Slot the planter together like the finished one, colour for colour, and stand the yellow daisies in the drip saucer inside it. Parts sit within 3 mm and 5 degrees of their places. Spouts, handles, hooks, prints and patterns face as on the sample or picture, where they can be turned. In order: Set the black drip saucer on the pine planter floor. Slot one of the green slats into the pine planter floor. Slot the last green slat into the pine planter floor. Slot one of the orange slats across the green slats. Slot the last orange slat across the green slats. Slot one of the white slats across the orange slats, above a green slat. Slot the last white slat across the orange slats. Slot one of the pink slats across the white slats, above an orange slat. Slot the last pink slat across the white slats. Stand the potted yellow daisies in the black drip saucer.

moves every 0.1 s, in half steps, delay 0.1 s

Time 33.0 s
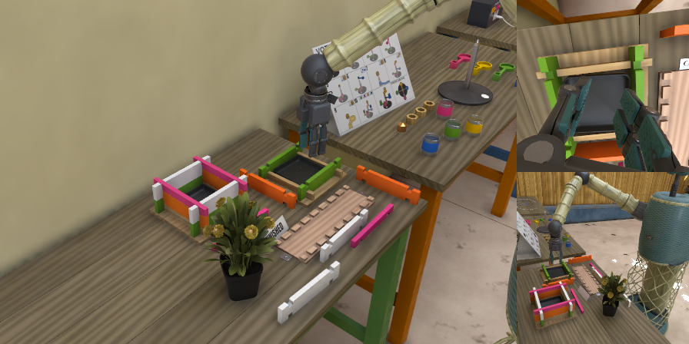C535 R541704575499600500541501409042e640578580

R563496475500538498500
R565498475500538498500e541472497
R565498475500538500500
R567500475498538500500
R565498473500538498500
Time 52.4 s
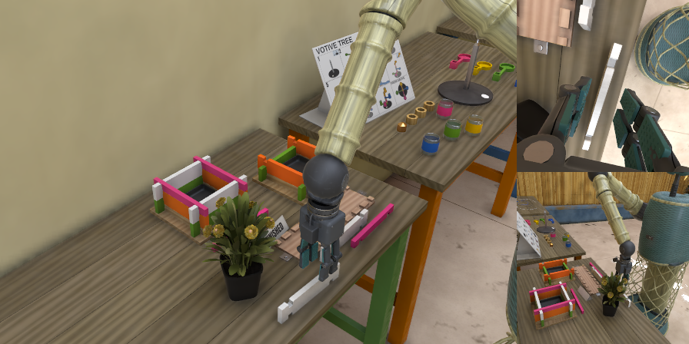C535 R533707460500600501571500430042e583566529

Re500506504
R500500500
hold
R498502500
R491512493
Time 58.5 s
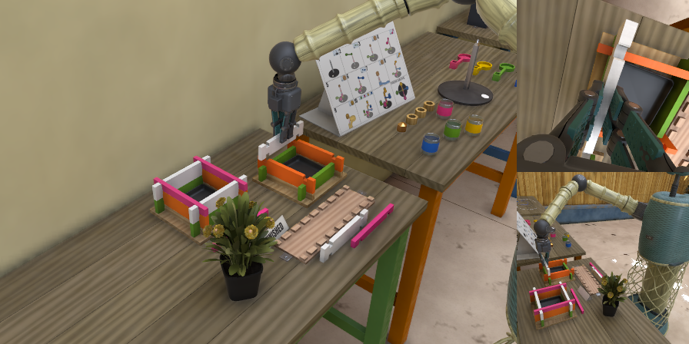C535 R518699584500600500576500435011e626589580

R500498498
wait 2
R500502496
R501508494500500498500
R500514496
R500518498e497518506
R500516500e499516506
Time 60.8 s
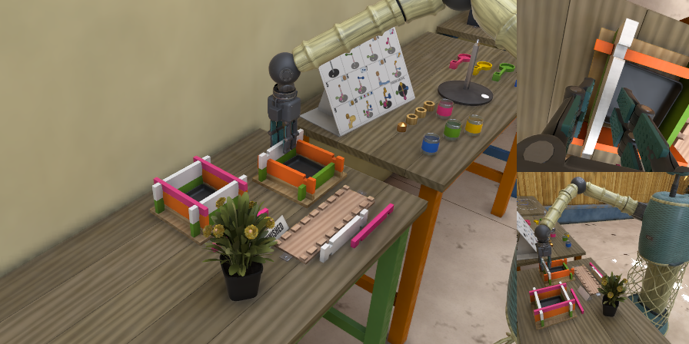C535 R518706584500600500576500435034e625593580

hold
hold
hold
R498484500
R500466498
R506452487
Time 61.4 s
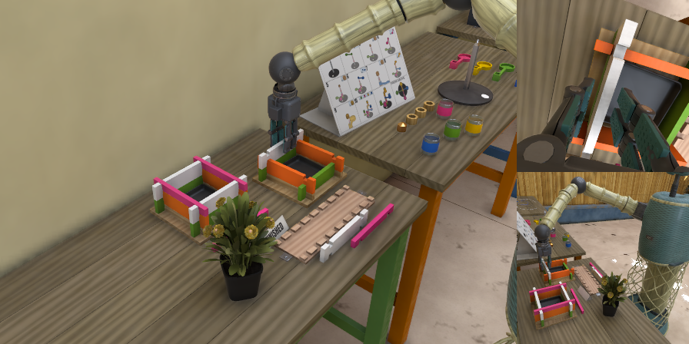C535 R518705584500600500576500435034e625593580

R515448472500500500508
R528458445e528464499
R541474424e530466499
R546490411e525468497
R549500407e519470494
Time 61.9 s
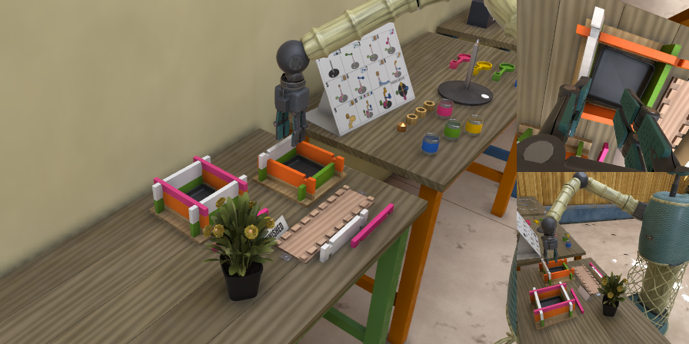C535 R524694573500600500576500435042e631583579

R549506405e515472494
R549508405e509474491
R549510405e503478490
R549514407e499480490
R549516407e493480487
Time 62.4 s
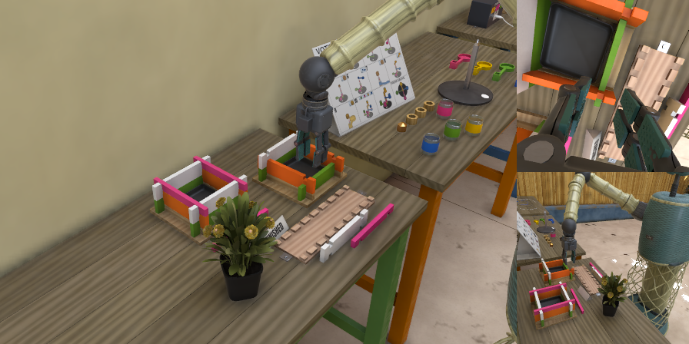C535 R537695547500600500576500435042e635575577

R549518407e488480485
R549518407e482482482
R549520407e478484481
R544522414e470488479
R541524422e466492478
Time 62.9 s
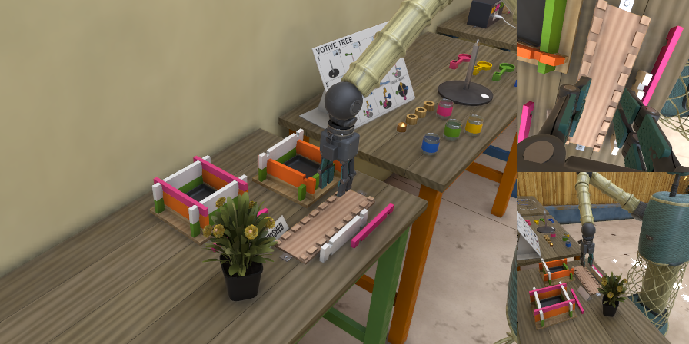C535 R550700522500600500576500435042e631570572

R533526437e468498482
R523526454e471504487
R513524475e479508494
R505518493e486510498
R500510498e494506501
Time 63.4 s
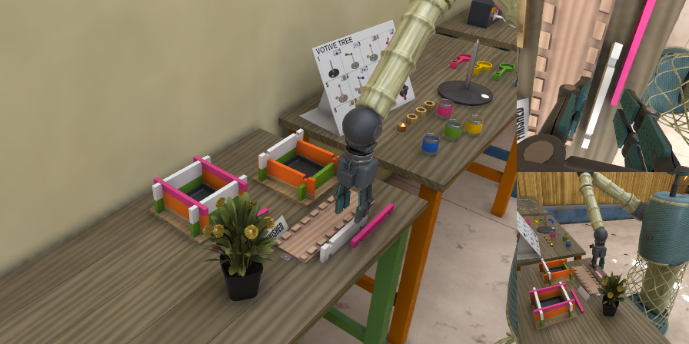C535 R558707507500600500576500435042e623569568

Re498504500
hold
hold
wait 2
R500500500
hold
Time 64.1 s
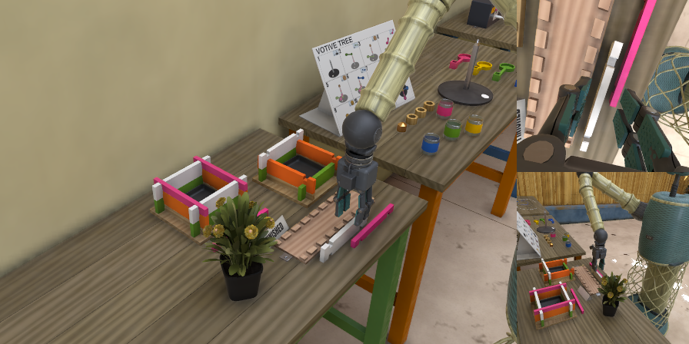C535 R558708507500600500576500435042e622570568

hold
R493512493502502500500
R485528486
R485540486e461524492
R493544491e468530498
R498536496
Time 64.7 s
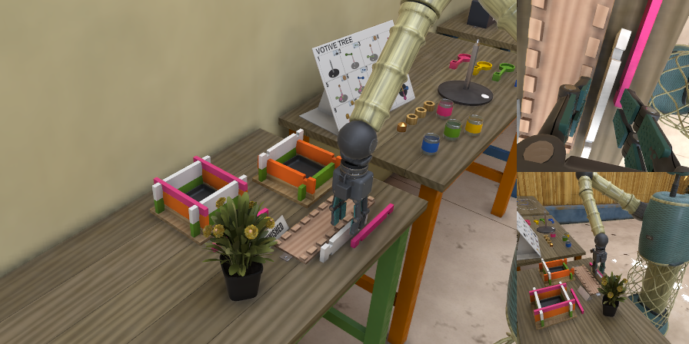C535 R555715505501600501576500435042e616572566

R500526498
R500512498500500502500
hold
hold
R500498500500500500460
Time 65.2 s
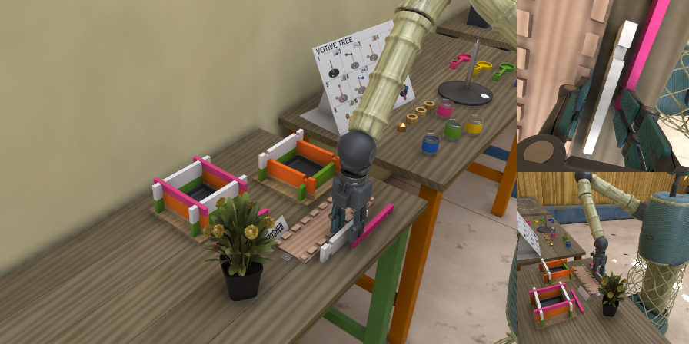C535 R556720504500600500576500435042e612576566

R498500500500500500460
R498500500500500500460
hold
hold
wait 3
R500482502
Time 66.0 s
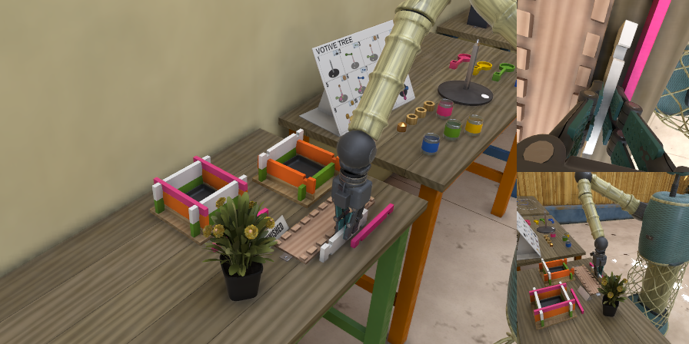C535 R555720505500600500576500435011e612576566

R499466508
R495456528
R490454551e555488526
R485454575e568496536
R484458591e569498534
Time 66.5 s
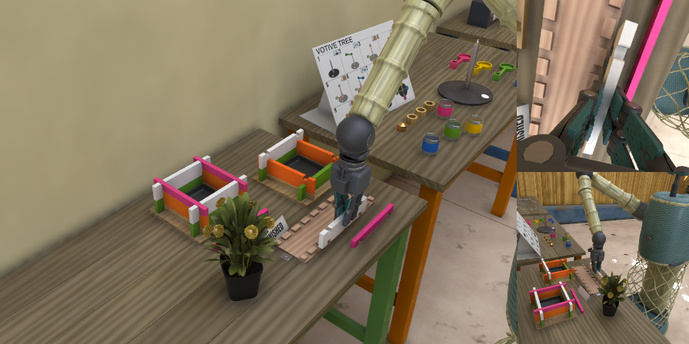C535 R554711511500600500576501435011e621572569

R483462597e565502532
R481462598e561506529
R480466602e554508524
R480468602e548510522
R481472598502498500500e538512518
